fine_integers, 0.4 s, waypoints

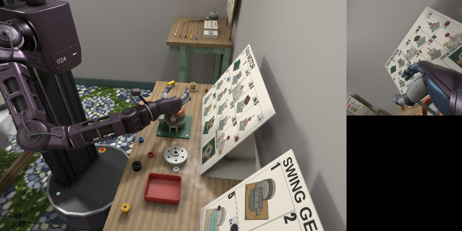R 551 67 170, -14 99 9, 99 14 0, 44, tips 13 11 104, 20 67 105, 5 67 105, -8 34 56, -18 33 50. Base. Camera 825 -517 578, -35 69 -63, 89 45 0
55124,6733,17025,-10452,-11960,-11409,4385,1271,1063,10422,1952,6699,10509,539,6716,10547,-825,3383,5572,-1799,3290,5030,0,0,0

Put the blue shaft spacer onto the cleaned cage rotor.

54171,4987,19101,-10863,-13316,-10442,2879,1279,1882,10423,1952,5941,10509,538,5955,10546,-831,3368,5610,-1761,3218,4974,1,13,-4
